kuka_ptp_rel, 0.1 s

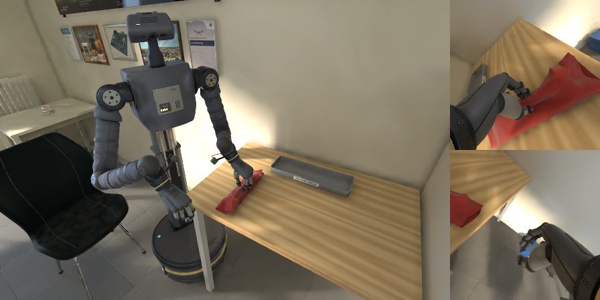R joints 18 25 -22 114 28 -82 8, 510 -154 119, 0 0 -100, 91 40 0, 20, tips 15 29 124, 24 64 125, 7 65 125, -10 40 66, -21 39 59. L joints -1 14 -27 118 -16 -86 47, 443 164 37, 1 0 -100, -94 -34 -1, 14, tips 14 -29 126, 25 -57 126, 6 -58 126, -10 -40 61, -21 -39 55. Torso joints 811. Base. Camera 1086 -320 734, -73 45 -52, 55 83 -6

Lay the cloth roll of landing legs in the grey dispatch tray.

R: GRIP(20.3)
L: PTP_REL {A1 0.40, A2 -0.15, A3 0.13, A4 0.87, A5 0.17, A6 -1.19, A7 -0.52}
L: GRIP(0.5)
